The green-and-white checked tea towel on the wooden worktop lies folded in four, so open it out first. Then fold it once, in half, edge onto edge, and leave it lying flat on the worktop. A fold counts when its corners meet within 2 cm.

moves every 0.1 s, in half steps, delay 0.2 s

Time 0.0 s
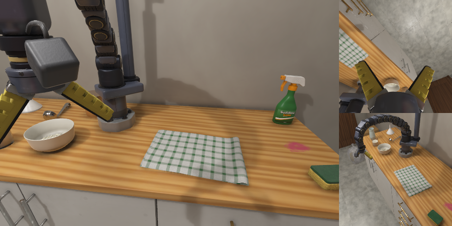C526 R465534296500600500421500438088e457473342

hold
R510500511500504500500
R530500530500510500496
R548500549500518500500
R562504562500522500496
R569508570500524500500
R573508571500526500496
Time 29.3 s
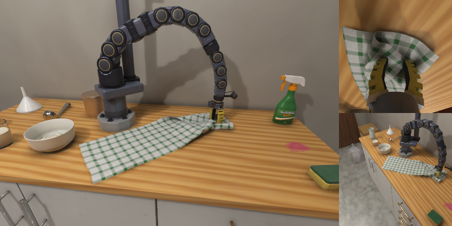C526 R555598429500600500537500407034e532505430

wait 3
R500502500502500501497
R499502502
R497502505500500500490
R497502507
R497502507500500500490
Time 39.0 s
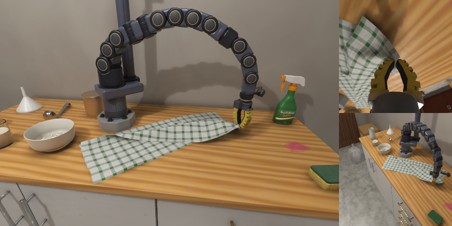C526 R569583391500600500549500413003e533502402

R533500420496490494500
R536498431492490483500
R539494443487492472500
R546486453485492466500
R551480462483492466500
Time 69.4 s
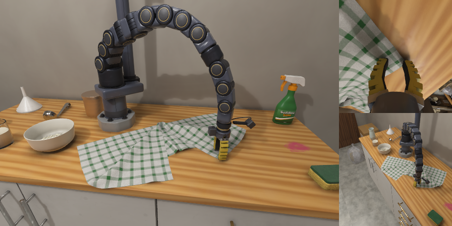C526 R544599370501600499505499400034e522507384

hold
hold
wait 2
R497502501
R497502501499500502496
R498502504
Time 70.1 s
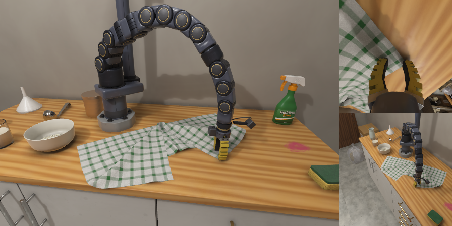C526 R544599370501600500505500400034e522507384

R500502504500500500490
R499502506
R499502506500500500490
R499502506500500500490
R501502507500500500491
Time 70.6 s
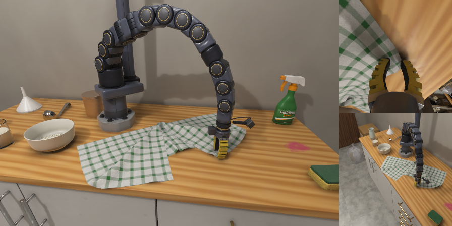C526 R544599371500600499505499400025e522507385

R500502504500500500491
R502502501500500500494
R502502501500500500495
R500500500
hold
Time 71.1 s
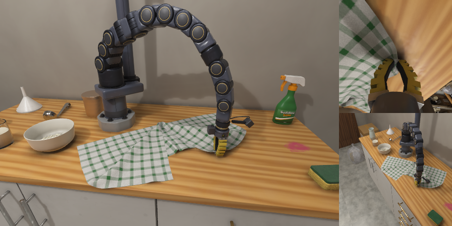C526 R544599373500600499505499400003e523507386

hold
hold
R503474508502502501500
R503446517503506499500
R506426529501510498500
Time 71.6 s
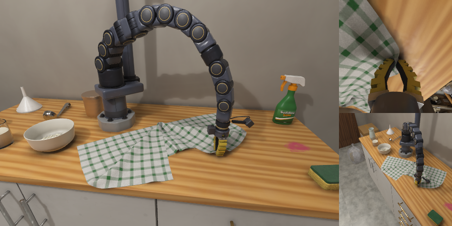C526 R544598373500600499505499400002e523507386

R511414543500512500500
R512416559500512500500
R512422569500512500500
R515436582502512501500
R519450592502512501500
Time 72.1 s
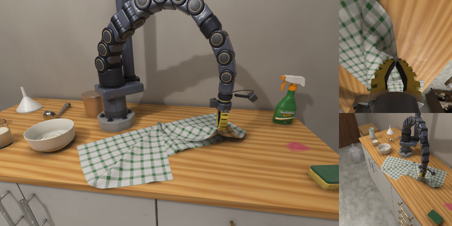C526 R546577385501600500495500400002e521490396

R518464599500512500500
R519478601499512502500
R518500603501512503500
R519518601500512500500
R518534599501512498500
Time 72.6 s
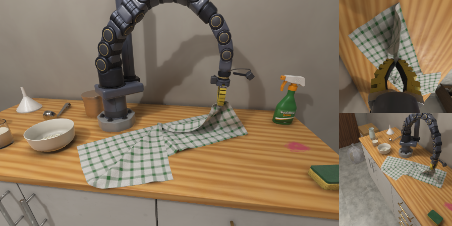C526 R551567411500600500484500401002e520481419

R518546594501512498500
R515560586502512501500
R513572577502512501500
R512578561500512500500
R507574547500510500500
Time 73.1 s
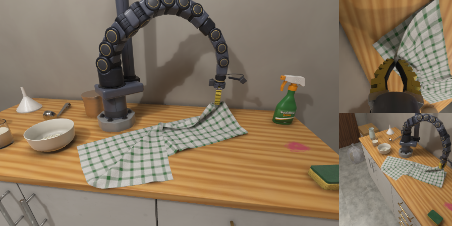C526 R556579436500600500472500404002e524490437

R504564530500508500500
R505548518501506498500
R503526508
hold
hold
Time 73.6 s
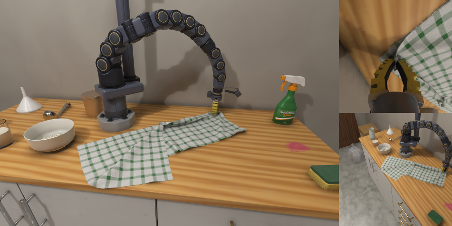C526 R558596446500600500465500406002e528507442

hold
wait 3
R500500500500500500529
hold
hold
hold
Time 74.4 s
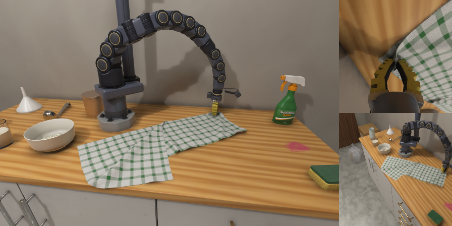C526 R558596446500600500465500406005e528508442

R500500500500500500520
hold
hold
hold
hold
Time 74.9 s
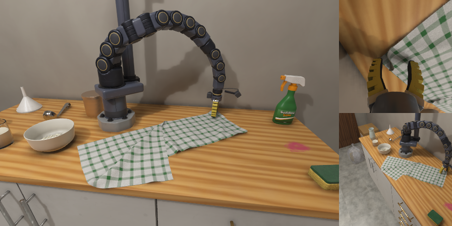C526 R558596446500600500465500406054e528508442

hold
R501502507500500500489
R507504519
R511506529499500502477
R514506535
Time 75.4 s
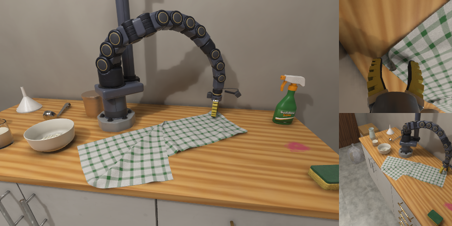C526 R558596446500600500465500406052e528508443

R514492533500500500479
R509474524
R507452508500506500492
R508436484500516500500
R507444461500524500500
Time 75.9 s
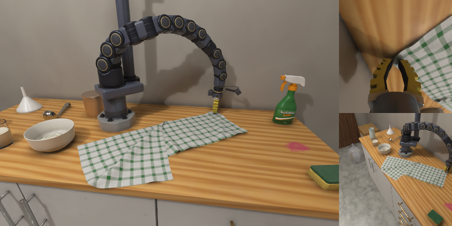C526 R561595454499600500465500406014e529509446

R508470444500530500500
R510490430500534500500
R509498423500536500500
R510500416500536500500
R513500416500534500500
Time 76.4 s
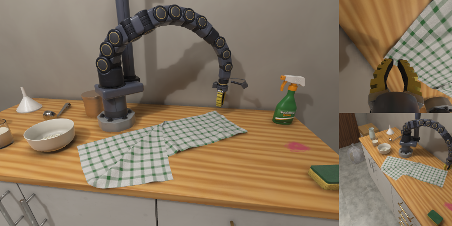C526 R563584443500600500444500417011e529499439

R512510426500530500500
R507528446500522500500
R504540469500512500500
R501544489
R499536497
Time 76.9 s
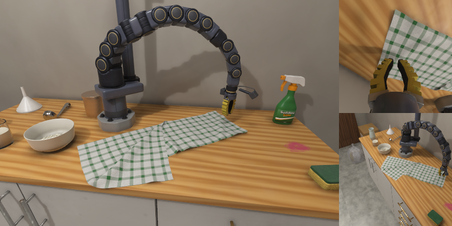C526 R566587423500600501422500437011e532502424

R500518500498500499500
hold
R500498500500500500500
hold
R500502500
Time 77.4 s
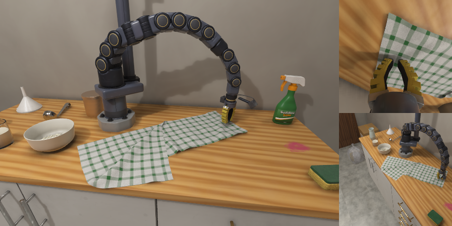C526 R566594422500600500421500438011e534508422

R500508500
R500510500
R500512500
R499512502
R499512502
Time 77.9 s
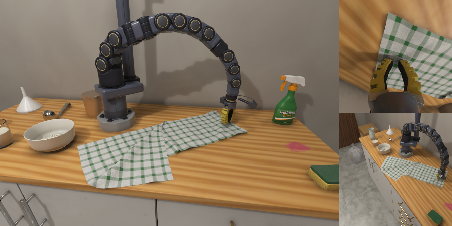C526 R566595422500600500421500438011e534509422

R500512500
R500512500
R500510500
R500510500
R500500500500500500497
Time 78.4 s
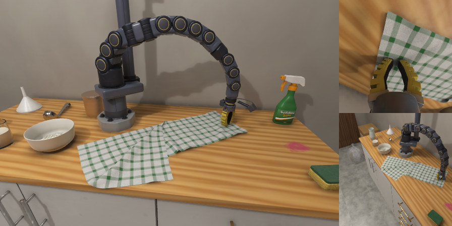C526 R566598422500600500421500438011e534511422

hold
hold
hold
hold
hold
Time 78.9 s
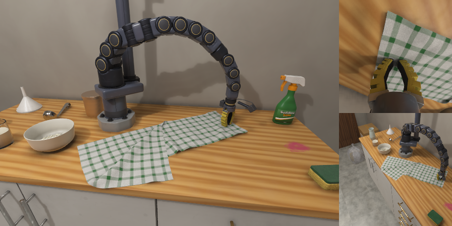C526 R566599422500600500421500438009e534512422

R500500500500500500496
R500504500
R502504501
R512504503500500500505
R525504507
R539504511
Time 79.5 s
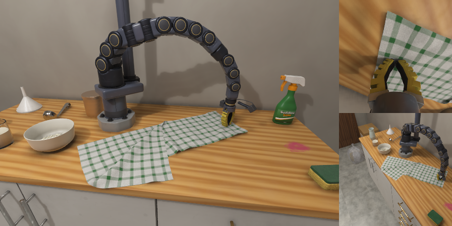C526 R566599422500600500421500438004e535512422

R546502515
R548502516
R549504514
R543504511
R535504510
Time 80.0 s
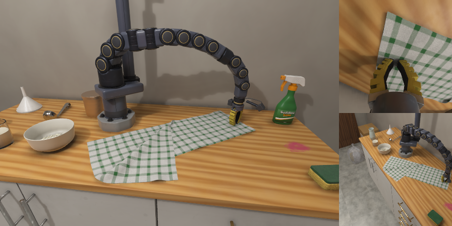C526 R577599425500600500421500438009e538519421

R519504507
hold
hold
R500476500500500500503
R497452497500502500513
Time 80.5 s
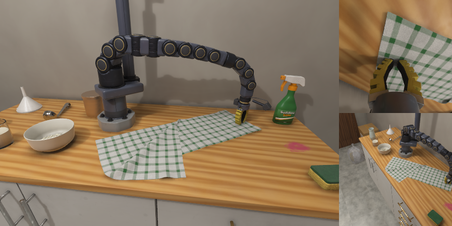C526 R583599426500600500421500438009e541526422

R480446477500512500500
R458452456500524500522
R448464441500532500500
R440480435500534500500
R436492433500534500500
